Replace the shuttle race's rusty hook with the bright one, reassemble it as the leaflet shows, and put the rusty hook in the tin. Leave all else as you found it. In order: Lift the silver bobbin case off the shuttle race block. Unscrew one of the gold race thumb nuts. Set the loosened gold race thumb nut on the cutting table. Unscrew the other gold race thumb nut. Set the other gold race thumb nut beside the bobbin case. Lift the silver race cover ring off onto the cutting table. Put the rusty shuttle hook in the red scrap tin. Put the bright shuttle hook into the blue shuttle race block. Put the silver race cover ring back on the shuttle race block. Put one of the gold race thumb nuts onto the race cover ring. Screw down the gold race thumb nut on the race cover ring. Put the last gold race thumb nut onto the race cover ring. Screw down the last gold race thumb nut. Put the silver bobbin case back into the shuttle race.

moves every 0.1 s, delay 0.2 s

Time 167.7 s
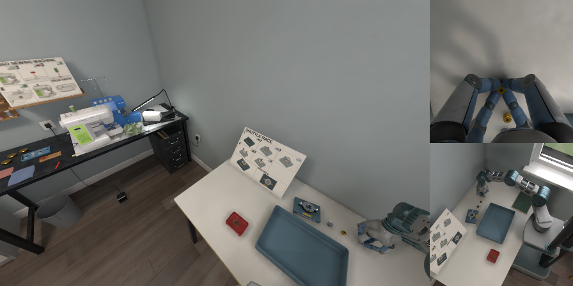C538 R680696310500600500401500489013t500485657i515500657m500516658r484500657e636600262

Rt500509495m500485492
hold
Rt500510495i486500493m500484492r515500492
R500499500
R500497500i485500492m500483491
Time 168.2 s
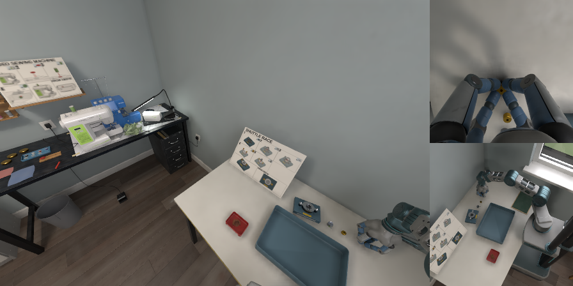C538 R680696310500600500401500489013t500485657i515500657m500516657r484500657e636600262

R499492501500499500500r516500491
R497486503
R491481507500496500500
R484478513500493500500t500511495i484500491m500482490r517500491
R477477520500490500500
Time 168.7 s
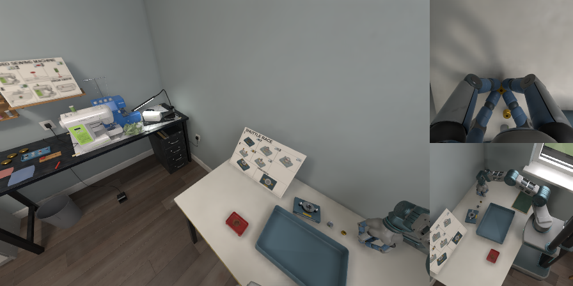C538 R680693310500600500401500488013t500485657i515500657m500516658r484500657e635598262

R469478526500487500500i483500491m500481490
R465481529499484500500e481493513
R463483531499483500500
R462487532500483500500
R461490533500483501500
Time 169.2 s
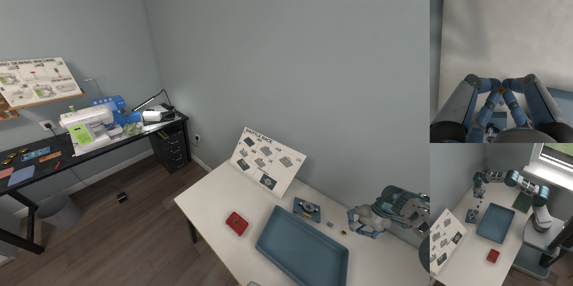C538 R667682321500600500405500468012t500485657i515500657m500516657r484500657e627591266

R462494532500484501500
R464497531500484500500
R469501526500486500500
R475506520500489500500
R484509513500493500500
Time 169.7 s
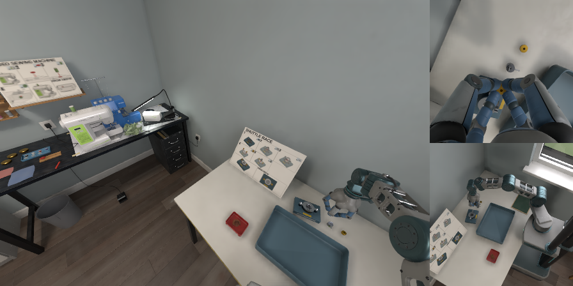C538 R647677338500600500419500441012t500485657i515500657m500516657r484500657e618589276

R491509508501496500500
R497506503e500507501
hold
hold
hold
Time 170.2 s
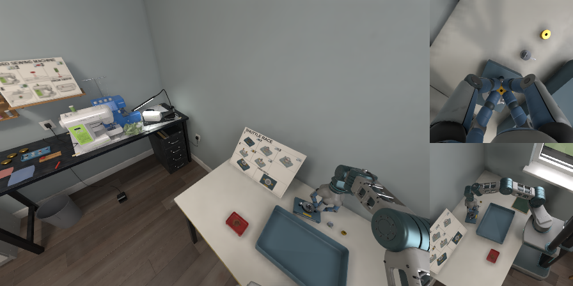C538 R639681344500600500427500432012t500485657i515500657m500516657r484500657e614592280

R500502500
R500504500
R500505500
R500504500
R500504500
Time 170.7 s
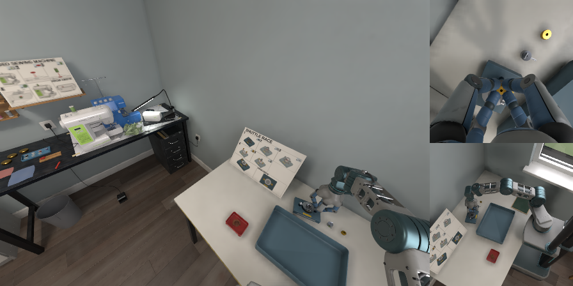C538 R639682344500600501427500432012t500485657i515500657m500516657r484500657e615593280

R500504500
R500504500
R500503500
hold
hold
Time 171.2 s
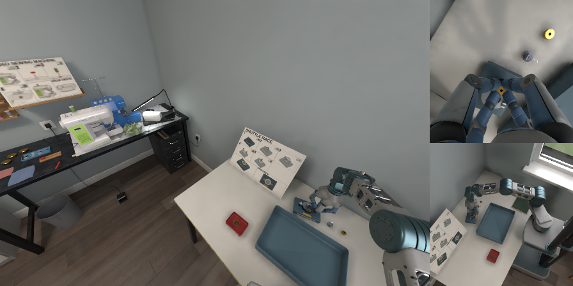C538 R639684344500600501427500432012t500485657i515500657m500516657r484500657e615594281

R500500500500525500500
R500500500500550500500
R500500500500560500500e500500502
R500500500500561500500
R500500500500562501500t500511494m499481490
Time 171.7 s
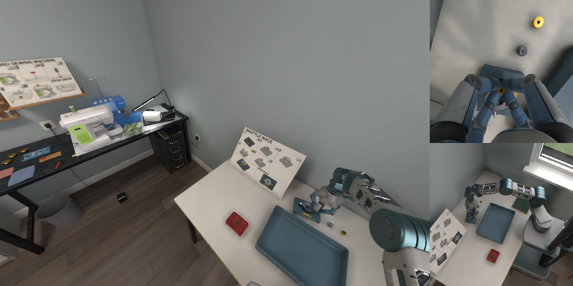C538 R639684344500600500408500461012t500485657i515500657m500516657r484500657e615593281

R500500500500562501500
R500500500500562500500m499481489e500500502
R500500500500562500500
R500500500500561500500m499481490
R500500500500561501500m499481490
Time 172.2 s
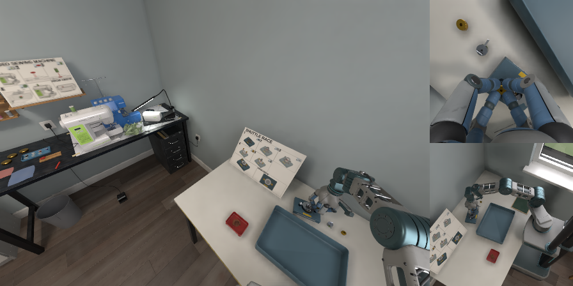C538 R639684344500600500425500566012t500485657i515500657m500516657r484500657e615592282

R500500500500562501500m499481490e501499500
R500500500500562500500m499481490
R500500501500561500500m499481490
R500500501500561500500m499481489
R500500500500562500500m499481490e500500501
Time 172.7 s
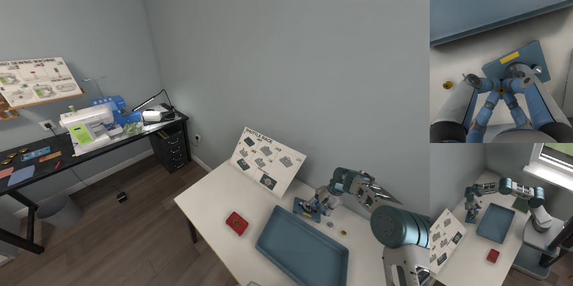C538 R639684344500600500527500596012t500485657i515500657m500516657r484500657e614591282

R500500500500562500500m499481490
R500500500500561500500m499481490
R500500501501561500500m499481490
R500500500501561500500m499481490e501500501
R500500500501561501500m498481490
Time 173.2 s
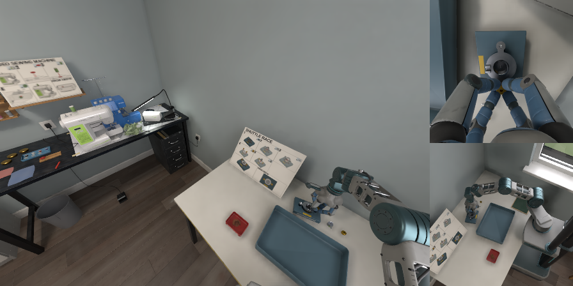C538 R639684344500600500598500518012t500485657i515500657m500516657r484500657e614590283

R501500500500562501500m498481489r518500490
R501500500500562500500m498481489
R500500500500561500500m498481489e500497502
R500500500500558500500t500508496i488500493m499485492r514500493
R500500500500537500500t500503499i496500498m500495498r505500498
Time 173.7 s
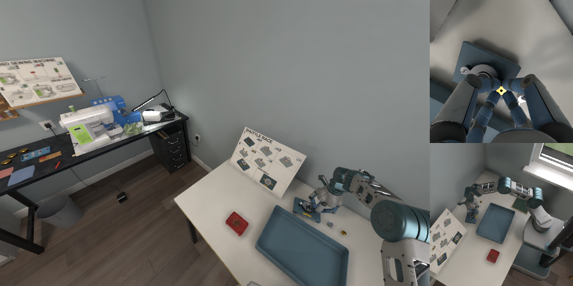C538 R639684344500600500559500419012t500485657i515500657m500516657r484500657e615588284

R500500500500514500500t500499500i501500500m500501500r499500500
Rt500497500i503500500m500503500r497500500
Rt500495500i505500500m500505500r495500500
Rt500494500i506500500m500505500r494500500
Rt500496500m500504500r496500500
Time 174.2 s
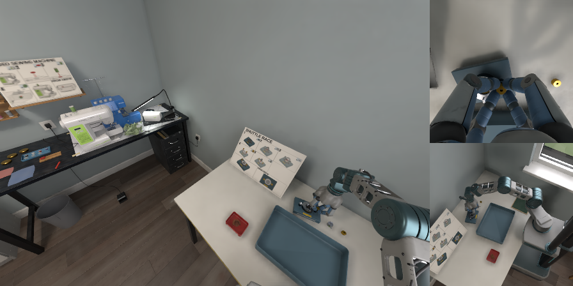C538 R639684345500600500507500400016t500483657i517500657m500518658r482500658e615587285

Rm500502500
Ri501500500
hold
hold
R500497500500475500500
R500495500500450500500e500502497
